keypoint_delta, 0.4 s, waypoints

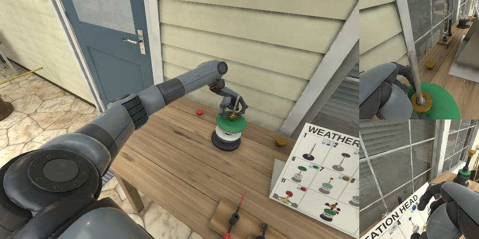R 581 321 172, -1 82 57, 99 9 -12, 25, tips 17 18 108, 26 74 109, 6 44 75, -13 40 67. L 226 489 527, 8 88 -46, -95 -7 -30, 26, tips 17 -17 108, 26 -74 109, 6 -45 66, -13 -41 58. Base. Head 36 44. Camera 1403, 0 70 72, 100 0 0

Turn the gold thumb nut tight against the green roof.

R500500500495499500504500499t500500500i500500500m500500500r500500500 L467501481575499507547499561t500501500i501497500m500501509r500501507 B500500500
